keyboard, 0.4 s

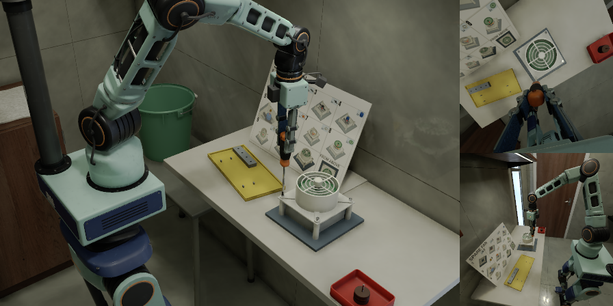R 144 700 1158, 1 100 0, 36 0 -93, 31. Base. Camera 955, 0 54 84, 100 0 0

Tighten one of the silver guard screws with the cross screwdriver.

> r1 w2 e51 x31
